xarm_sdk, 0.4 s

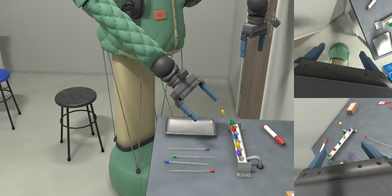R 747 -353 170, 76 27 -59, 13 -95 -27, 110. L 639 48 254, 0 0 -100, 0 -100 0, 110. Camera 1459 -1185 766, -69 56 -46, 63 77 -1
right.set_servo_cartesian([746.7, -353.5, 170.4, -155.4, -49.6, -11.3])
right.set_gripper_position(849)
left.set_servo_cartesian([638.9, 47.5, 253.6, -179.9, 0.1, 0.0])
left.set_gripper_position(850)

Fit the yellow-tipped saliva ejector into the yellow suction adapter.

right.set_servo_cartesian([744.8, -354.4, 171.3, -155.7, -49.3, -11.1])
left.set_servo_cartesian([639.8, 47.4, 253.1, -180.0, 0.0, 0.0])
